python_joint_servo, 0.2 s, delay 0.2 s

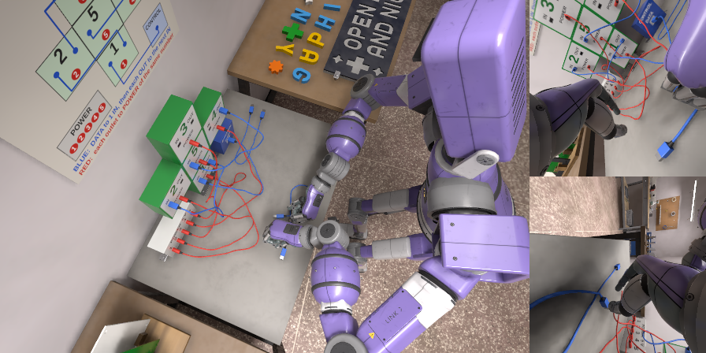R joints 50 35 -72 119 9 -38 -29, 392 51 46, 71 13 -69, -16 99 2, 12, tips 15 27 124, 15 67 125, 7 43 74, -10 40 66. L joints 94 53 -111 133 -2 -79 72, 445 163 106, 35 32 -88, -89 40 -21, 13, tips 15 -27 125, 15 -66 125, 6 -43 74, -10 -40 66. Torso joints 442. Base. Camera 440 326 1094, 5 -35 -93, -99 -13 -1
right.servo_j([0.869, 0.610, -1.264, 2.069, 0.163, -0.671, -0.513])
right.gripper.move(0.012)
right.move_thumb(0.015, 0.027, 0.124)
right.move_index(0.015, 0.067, 0.125)
right.move_middle(0.007, 0.043, 0.074)
right.move_ring(-0.010, 0.040, 0.066)
left.servo_j([1.639, 0.924, -1.933, 2.318, -0.038, -1.382, 1.255])
left.gripper.move(0.013)
left.move_thumb(0.015, -0.027, 0.125)
left.move_index(0.015, -0.066, 0.125)
left.move_middle(0.006, -0.043, 0.074)
left.move_ring(-0.010, -0.040, 0.066)
torso.move(0.442)
base.move(0.000, 0.000, 0.000)

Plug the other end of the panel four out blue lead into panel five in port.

right.servo_j([0.887, 0.590, -1.273, 1.993, 0.181, -0.618, -0.525])
right.move_thumb(0.015, 0.027, 0.125)
right.move_index(0.015, 0.066, 0.125)
left.servo_j([1.639, 0.922, -1.934, 2.316, -0.042, -1.382, 1.256])
left.move_thumb(0.015, -0.026, 0.125)
left.move_middle(0.006, -0.044, 0.074)
